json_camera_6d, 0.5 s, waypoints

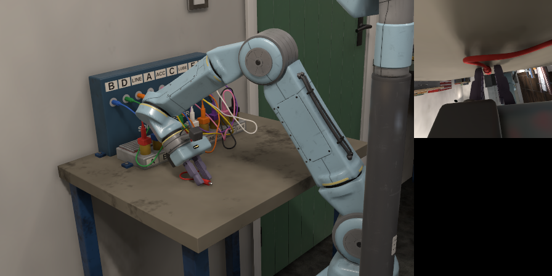R -16 97 1159, 54 83 -13, 63 -30 72, 19. Camera 504, -5 -94 -34
{"arm": {"position": [-0.016, 0.097, 1.159], "rotation": [-0.561, 0.468, 0.683, 0.628, -0.298, 0.719], "gripper": 0.019}}

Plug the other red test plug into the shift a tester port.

{"arm": {"position": [-0.016, 0.098, 1.159], "rotation": [-0.561, 0.467, 0.684, 0.628, -0.298, 0.719], "gripper": 0.000}}
